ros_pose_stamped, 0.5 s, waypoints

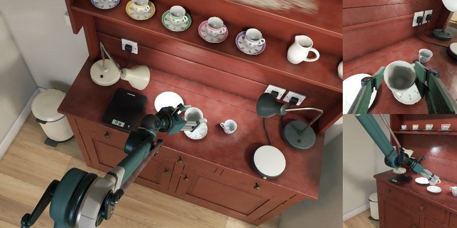R 636 -836 114, 12 -81 -57, -99 -15 0, 84. Camera 69 -314 1475, 40 -28 -88, -45 -89 8
pose: {position: {x: 0.6361, y: -0.8358, z: 0.1138}, orientation: {x: 0.671, y: -0.580, z: 0.350, w: 0.301}}
gripper: {position: 0.0842}

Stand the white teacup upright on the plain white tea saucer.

pose: {position: {x: 0.7420, y: -0.8017, z: 0.1125}, orientation: {x: 0.724, y: -0.513, z: 0.377, w: 0.267}}
gripper: {position: 0.0758}
